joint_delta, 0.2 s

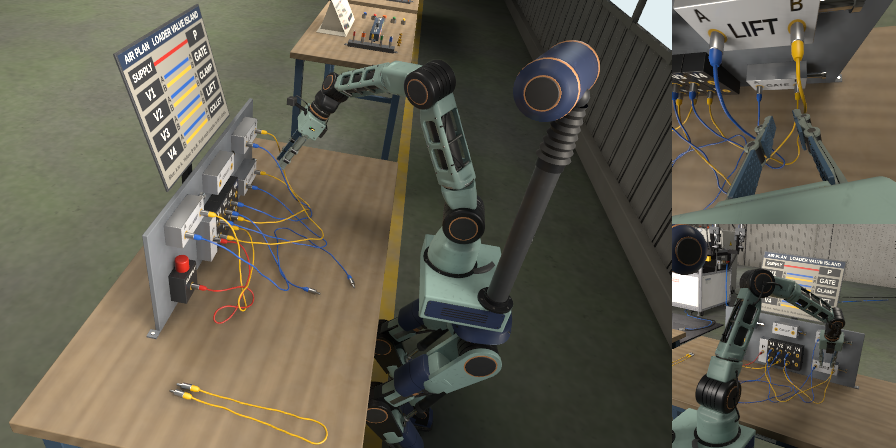R joints 4 22 -37 100 48 50 -77, 563 -227 163, 49 10 -87, 23 -97 1, 33. Torso joints 298. Base. Camera 274 1144 955, 6 -81 -59, -98 -15 11

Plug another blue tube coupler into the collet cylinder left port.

R522469513510482588372501 T499 B500500500
